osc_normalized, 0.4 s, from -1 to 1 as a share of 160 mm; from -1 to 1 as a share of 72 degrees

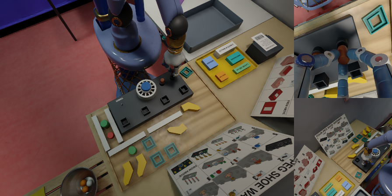R 362 110 124, 5 5 -100, 77 63 7, 15, tips 0 -15 146, 14 8 146, -13 7 146. Base. Camera 670 -166 726, -37 14 -92, 48 87 -6

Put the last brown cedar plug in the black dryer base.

[-0.001, 0.000, -0.022, 0.000, 0.000, 0.000, 1.00, 0.000, 0.000, 0.000, 0.000, 0.000, 0.000, 0.000, 0.000, 0.000, 0.000, 0.000, 0.000]
